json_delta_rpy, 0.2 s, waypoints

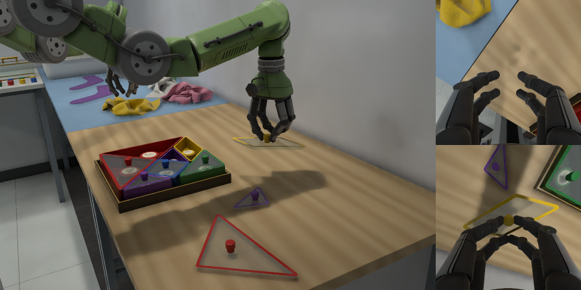R 598 -157 123, 0 0 -100, -43 90 0, 12, tips 18 -13 147, 18 15 147, -18 5 143, -18 -6 143. L 405 455 137, 1 0 -100, 63 -78 0, 30, tips 18 23 146, 18 -23 146, -18 -23 147, -18 23 147. Base. Camera 99 -894 444, 41 84 -36, 89 -45 -5

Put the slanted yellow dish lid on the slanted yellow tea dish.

{"right": {"position": {"x": 3.0, "y": -0.1, "z": -1.2}, "rotation": {"roll": -0.1, "pitch": 0.1, "yaw": 0.0}, "grip": 0.00, "thumb": {"thumb_x": 0.0, "thumb_y": 18.8, "thumb_z": -8.8}, "index": {"index_x": 0.0, "index_y": -27.2, "index_z": -12.8}, "middle": {"middle_x": 0.0, "middle_y": -15.3, "middle_z": -8.4}, "ring": {"ring_x": 0.0, "ring_y": 15.5, "ring_z": -8.3}}, "left": {"position": {"x": 3.1, "y": -0.1, "z": -1.4}, "rotation": {"roll": 0.0, "pitch": 0.2, "yaw": -0.1}, "thumb": {"thumb_x": 0.0, "thumb_y": 0.2, "thumb_z": 0.1}, "index": {"index_x": 0.0, "index_y": -0.3, "index_z": -0.1}, "middle": {"middle_x": 0.0, "middle_y": -0.3, "middle_z": 0.1}, "ring": {"ring_x": 0.0, "ring_y": 0.3, "ring_z": 0.1}}, "base": {"forward": -36.4, "left": 15.4, "turn_left": 0.0}}
